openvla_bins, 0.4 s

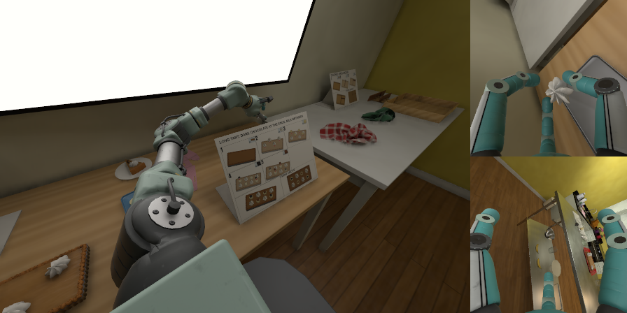R 457 243 -252, 95 17 25, 21 23 -95, 142, tips 0 -82 147, 71 41 147, -71 41 147. L 132 -219 792, 54 7 84, 46 81 -37, 41, tips 0 31 146, 20 -11 144, -27 -18 146. Base. Head 56 37. Camera 512, 0 -79 -61

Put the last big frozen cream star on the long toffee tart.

128 128 128 128 128 128 255 128 128 128 128 128 128 128 128 128 137 121 93 128 140 137 48 128 128 128 128 128 128 128 128 129 128 128 128 128 128
